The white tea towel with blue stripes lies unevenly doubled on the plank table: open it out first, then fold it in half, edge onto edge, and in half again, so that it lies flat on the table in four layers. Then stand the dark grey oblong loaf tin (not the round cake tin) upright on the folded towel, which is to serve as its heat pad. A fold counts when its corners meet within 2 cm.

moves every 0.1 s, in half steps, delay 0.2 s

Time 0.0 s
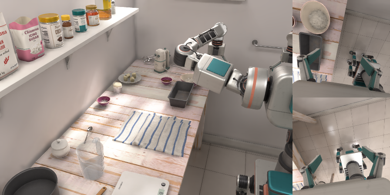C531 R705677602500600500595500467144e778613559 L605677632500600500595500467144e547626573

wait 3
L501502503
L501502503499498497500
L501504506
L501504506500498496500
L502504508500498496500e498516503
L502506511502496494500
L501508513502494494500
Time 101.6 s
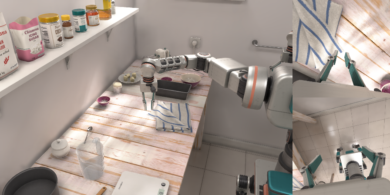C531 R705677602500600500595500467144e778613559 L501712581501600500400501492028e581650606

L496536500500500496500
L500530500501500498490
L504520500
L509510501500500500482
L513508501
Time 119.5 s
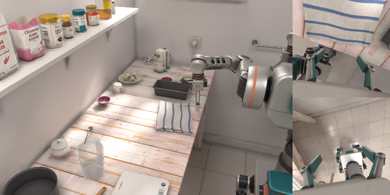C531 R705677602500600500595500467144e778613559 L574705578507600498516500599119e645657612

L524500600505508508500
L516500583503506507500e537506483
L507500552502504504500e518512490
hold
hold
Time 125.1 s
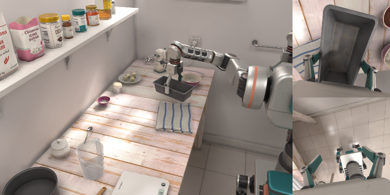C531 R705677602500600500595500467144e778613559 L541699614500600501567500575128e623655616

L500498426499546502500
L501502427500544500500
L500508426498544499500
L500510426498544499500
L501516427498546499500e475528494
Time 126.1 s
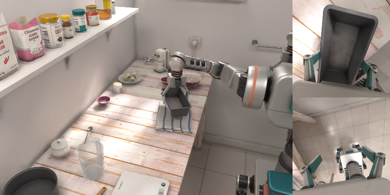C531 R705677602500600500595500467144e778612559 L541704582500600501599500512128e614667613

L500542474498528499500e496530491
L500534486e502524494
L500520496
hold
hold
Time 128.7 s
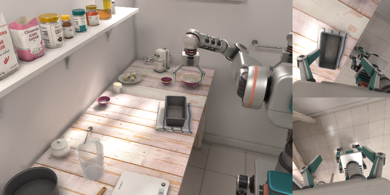C531 R705677602500600500595500467144e777613559 L559674590499600500599501490144e633640615

hold
hold
L500500500
hold
hold
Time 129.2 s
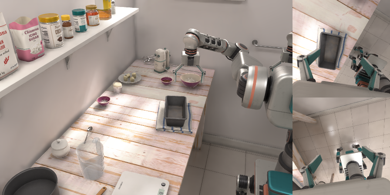C531 R705677602500600500595500467144e778613559 L559674590500600500599500490144e634640615

hold
hold
hold
hold
hold
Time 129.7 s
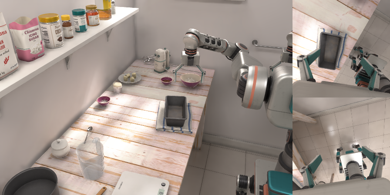C531 R705677602500600500595500467144e778613559 L559674590500600500599500490144e634640615

done
